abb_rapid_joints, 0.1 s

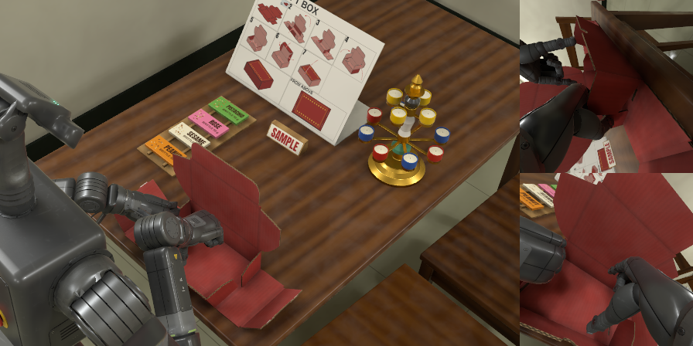R joints 19 11 -51 126 -15 -96 45, 382 -19 97, 17 2 -99, 98 7 17, 69, tips 16 -12 123, 15 102 125, 6 43 74, -10 40 66, -22 39 60. L joints 1 36 -33 123 20 -38 -55, 413 115 45, 79 8 -61, -11 99 -1, 0, tips 16 -42 123, 17 -53 125, 6 -45 63, -10 -43 56, -22 -42 51. Torso joints 288. Base. Camera -335 -858 1468, 51 48 -72, 72 -69 5
T_ROB_R: MoveAbsJ [19.0,11.0,-50.8,126.1,-14.7,-95.5,45.0], vmax, fine, tool0;
T_ROB_R: g_MoveTo 69.0;
T_ROB_R: Set_thumb [15.8,-11.5,123.2];
T_ROB_R: Set_index [15.3,101.7,125.0];
T_ROB_R: Set_middle [6.2,43.3,74.4];
T_ROB_R: Set_ring [-9.9,40.3,66.2];
T_ROB_R: Set_little [-21.5,38.9,59.6];
T_ROB_L: MoveAbsJ [1.1,35.5,-32.6,122.8,19.6,-38.4,-54.7], vmax, fine, tool0;
T_ROB_L: g_MoveTo 0.0;
T_ROB_L: Set_thumb [15.7,-41.6,123.1];
T_ROB_L: Set_index [16.6,-52.8,124.8];
T_ROB_L: Set_middle [6.4,-44.7,63.2];
T_ROB_L: Set_ring [-10.2,-42.7,55.7];
T_ROB_L: Set_little [-21.8,-41.6,51.1];
Set_torso [287.6];
Set_base [0.0,0.0,0.0];

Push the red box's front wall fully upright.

T_ROB_R: MoveAbsJ [14.5,12.6,-54.2,131.5,-19.3,-97.5,46.0], vmax, fine, tool0;
T_ROB_R: g_MoveTo 71.3;
T_ROB_R: Set_thumb [15.3,-11.9,123.0];
T_ROB_R: Set_index [15.7,105.6,124.0];
T_ROB_R: Set_middle [6.2,43.2,74.7];
T_ROB_R: Set_ring [-9.8,40.3,65.7];
T_ROB_R: Set_little [-20.9,38.9,59.8];
T_ROB_L: MoveAbsJ [1.2,35.5,-32.7,122.3,19.9,-38.6,-54.6], vmax, fine, tool0;
T_ROB_L: g_MoveTo 0.1;
T_ROB_L: Set_thumb [23.7,-71.6,107.1];
T_ROB_L: Set_index [23.6,-21.8,106.8];
T_ROB_L: Set_middle [6.3,-44.6,63.0];
T_ROB_L: Set_ring [-10.5,-42.2,56.0];
T_ROB_L: Set_little [-21.4,-41.5,51.1];
Set_base [0.1,-0.1,0.0];
